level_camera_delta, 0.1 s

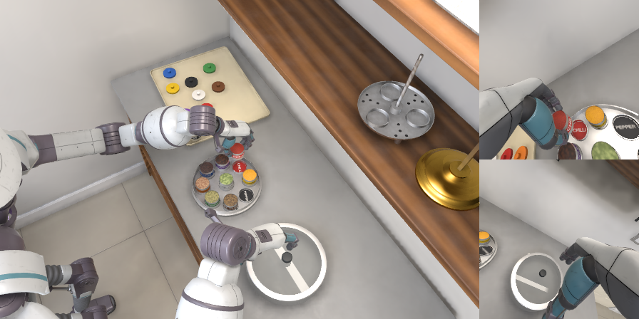R 62 1082 402, 0 100 0, 92 0 40, 119, tips 21 -14 152, 30 130 154, 6 130 155. L -12 1234 844, -1 100 0, -83 0 -55, 45, tips 21 -26 153, 30 -91 154, 6 -91 154. Base. Camera 1353, 0 84 54, 100 0 0

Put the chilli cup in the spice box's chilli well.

R500500501500500500500 L506515486500503499485t501490498i500507499m500504499 B500500500
